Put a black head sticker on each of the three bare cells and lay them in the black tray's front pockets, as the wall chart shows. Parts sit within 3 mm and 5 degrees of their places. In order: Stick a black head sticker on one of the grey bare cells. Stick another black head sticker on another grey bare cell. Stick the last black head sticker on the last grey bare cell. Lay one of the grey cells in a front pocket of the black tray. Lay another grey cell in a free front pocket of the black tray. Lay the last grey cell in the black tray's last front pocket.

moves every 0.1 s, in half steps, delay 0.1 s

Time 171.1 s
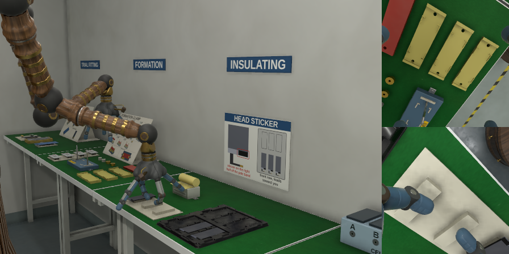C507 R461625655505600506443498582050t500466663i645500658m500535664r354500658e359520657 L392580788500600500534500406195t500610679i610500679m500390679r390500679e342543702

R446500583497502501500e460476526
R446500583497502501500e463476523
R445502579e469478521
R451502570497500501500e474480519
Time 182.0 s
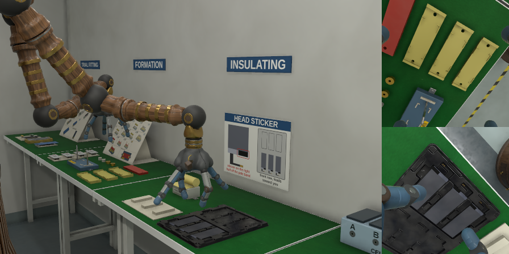C507 R506601592500600500441500581080t500450679i646500657m500550679r356500660e412519636 L392580787500600500534500406195t500610679i610500679m500390679r390500679e342543702

hold
hold
hold
hold
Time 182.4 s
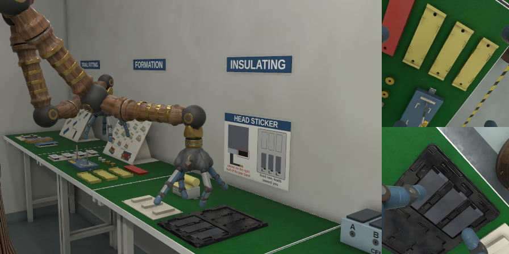C507 R506601592500600500441500581080t500450679i646500657m500550679r356500660e412519636 L392580787500600500534500406195t500610679i610500679m500390679r390500679e342543702

done
